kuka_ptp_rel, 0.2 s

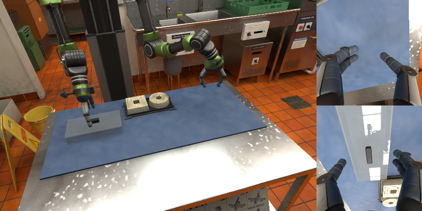R joints -15 7 110 -9 -78 -167, 543 -120 100, 0 0 -100, -100 0 0, 109, tips 0 -64 146, 12 62 147, -12 63 147. L joints 28 9 107 -23 -83 -147, 482 480 101, 0 1 -100, 43 91 0, 50, tips 0 34 145, 12 -33 146, -12 -33 147. Torso joints 720. Base. Camera 1278 37 626, -79 16 -59, 24 97 -6

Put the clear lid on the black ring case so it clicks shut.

R: PTP_REL {A1 0.20, A2 -0.08, A3 0.09, A4 0.18, A5 0.05, A6 -0.14}
R: GRIP(109.5)
L: PTP_REL {A1 -0.17, A2 -0.09, A3 0.23, A4 -0.14, A5 -0.13, A6 0.08}
L: GRIP(49.8)
